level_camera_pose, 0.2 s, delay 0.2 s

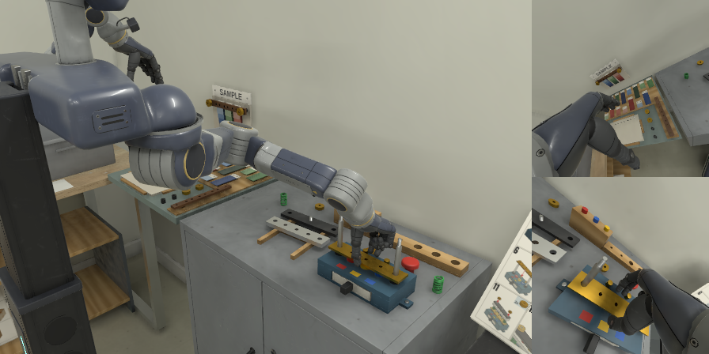R 220 577 861, 0 100 0, 74 0 68, 47, tips 15 15 125, 24 78 125, 6 78 126, -10 41 66, -22 40 59. L -351 252 1257, 0 100 -1, -54 0 -84, 96, tips 15 12 123, 21 -106 124, 4 -106 125, -13 -107 122, -28 -104 102. Base. Camera 1555, -1 40 92, 100 2 0
R555644465500600500574500568047t500500500i500500500m500500500r500500500l500500500 L412563564500600499446500416096t500500500i500500500m500500500r500500500l500500500 B500500500

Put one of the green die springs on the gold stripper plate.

R554626468500600500574500568038t500505500i500495500m500494500r500499500l501499501
